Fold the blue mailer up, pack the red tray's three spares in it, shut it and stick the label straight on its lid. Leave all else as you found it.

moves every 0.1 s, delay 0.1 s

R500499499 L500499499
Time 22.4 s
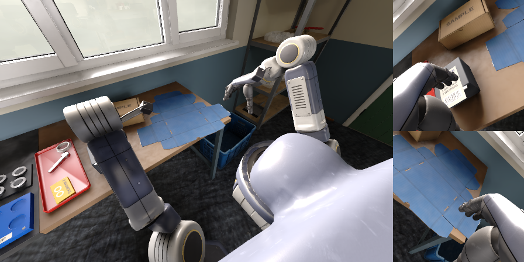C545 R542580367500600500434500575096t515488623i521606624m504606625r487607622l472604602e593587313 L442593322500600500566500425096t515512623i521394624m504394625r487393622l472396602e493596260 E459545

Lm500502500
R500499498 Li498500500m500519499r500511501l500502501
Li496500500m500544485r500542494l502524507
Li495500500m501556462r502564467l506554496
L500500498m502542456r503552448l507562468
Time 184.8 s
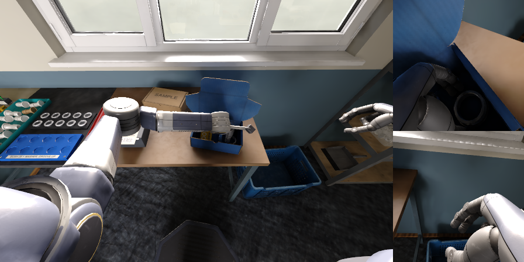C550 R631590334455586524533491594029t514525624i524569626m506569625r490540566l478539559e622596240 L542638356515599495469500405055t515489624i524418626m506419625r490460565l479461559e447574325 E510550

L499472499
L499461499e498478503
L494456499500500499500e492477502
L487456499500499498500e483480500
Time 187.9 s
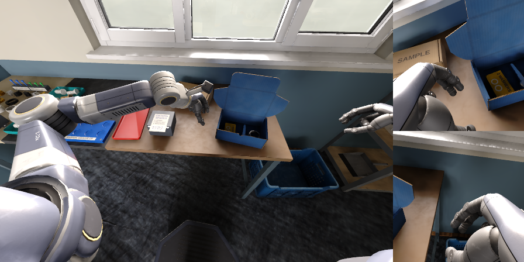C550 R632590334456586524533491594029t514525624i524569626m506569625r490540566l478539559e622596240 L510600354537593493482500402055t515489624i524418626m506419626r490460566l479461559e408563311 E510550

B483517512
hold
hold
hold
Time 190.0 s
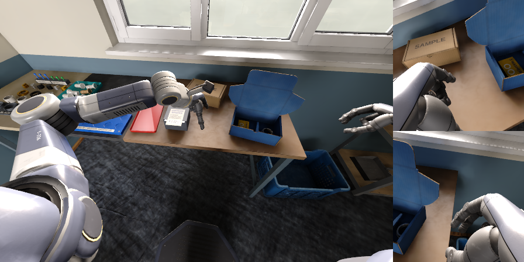C550 R632590334455586524533491594029t514525624i524569626m506569625r490540566l478539559e623596240 L510600354537593493482500402071t515512623i515394624m506457577r490460566l479461559e410563312 E510550

Rt500495501i499507501m500495497
Rt500484503i497519502m499483485
Rt500472501i496528500m499475467
Rt501469498i495528497m500481458
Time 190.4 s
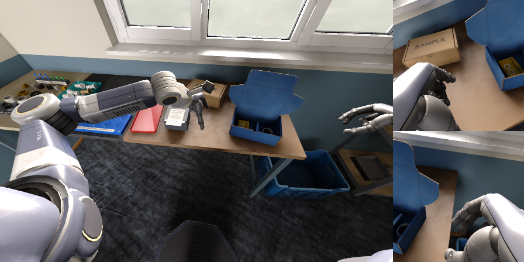C550 R632590334455586524533491594040t514515626i522582628m506557616r490540566l478539559e623596240 L510600354537593493482500402072t515512623i515394624m506456574r490460566l479461559e409563312 E510550

Ri494519496
Rm501499482
Rt500496499m500500492
Rm500500496
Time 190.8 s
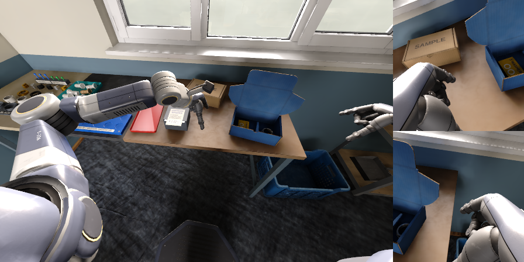C550 R632590334455586524533491594071t515489623i516606624m506544577r490540566l478539559e623596240 L510600354537593493482500402072t515512623i515394624m506456574r490460566l479461559e410563312 E510550

hold
Le504516501
Le506534500
Le510537500
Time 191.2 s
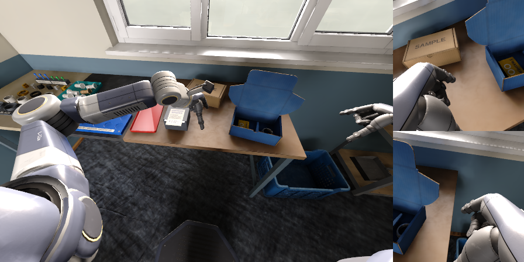C550 R632590334455586524533491594072t515488623i515606624m506544575r490540566l478539559e623596240 L510600354537593493482500402072t515512623i515394624m506456574r490460566l479461559e411570312 E510550

Le512535499
Le514535498
Le514532497
hold
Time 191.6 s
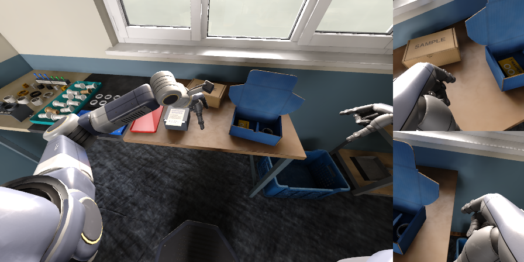C550 R632591334455586524533491594072t515488623i515606624m506544575r490540566l478539559e622596240 L510600354537593493482500402072t515512623i515394624m506456574r490460566l479461559e416585311 E510550

hold
hold
hold
R499498507500501502500t500508502i499492502 L503497508500500497500t500492502i500508502
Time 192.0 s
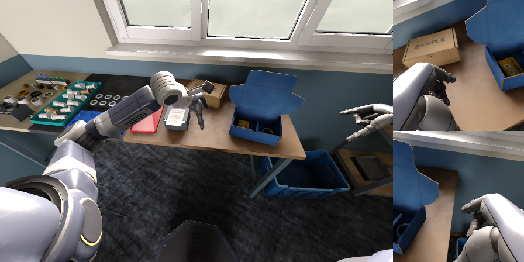C550 R632591334455586524533491594072t515488623i515606624m506544575r490540566l478539559e623596240 L510600354537593493482500402072t515512623i515394624m506456574r490460566l479461559e416586311 E510550

R499497516501501505500t500511502i499488502 L507494519499500494500t500489502i500511502
R499497529502502508500t500512501i500488501 L513491533498500491500t500488501i500511501
R498496539502503510500t500511500i500488500 L517488544498499488500t500489500i500512500
R498495543502504512500t500509500i500489500 L519486549498499486500t500491499i500511499
